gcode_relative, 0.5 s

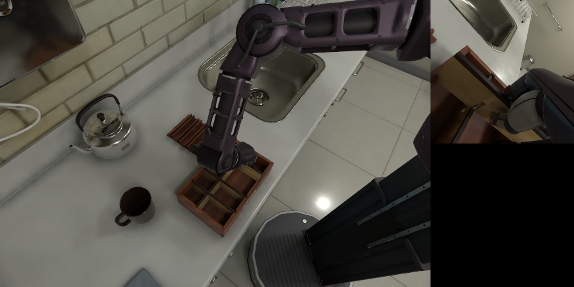R 368 -203 90, -14 6 -99, -75 -66 6, 1, tips 13 31 105, 20 45 106, 6 46 106, -9 35 48, -18 35 44. Base. Camera 501 129 727, -9 -54 -84, -99 13 2

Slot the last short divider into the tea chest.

G91 G1 X0.0 Y0.2 Z-12.7 A0.0 B0.0 C0.0 S0.4
